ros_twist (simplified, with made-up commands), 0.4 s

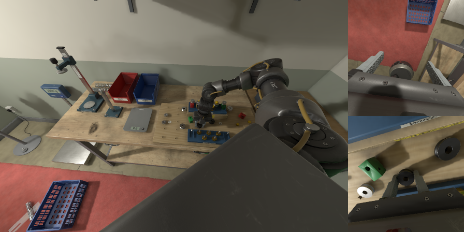R 388 -434 25, 1 0 -100, -62 -79 -1, 40. L 446 759 215, 1 0 -100, 79 -61 1, 110. Base. Head -32 52. Camera 89 -41 696, 54 -33 -78, -54 -84 -1

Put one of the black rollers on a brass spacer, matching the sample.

right_twist: {linear: {x: -0.010, y: 0.004, z: 0.075}, angular: {x: 0.00, y: 0.00, z: 0.00}}
right_gripper: {position: 0.028}
left_twist: {linear: {x: 0.000, y: 0.000, z: 0.000}, angular: {x: 0.00, y: 0.00, z: 0.00}}
left_gripper: {position: 0.110}
cmd_vel: {linear: {x: 0.000, y: 0.000}, angular: {z: 0.000}}
head: {pan: 0.00, tilt: 0.00}
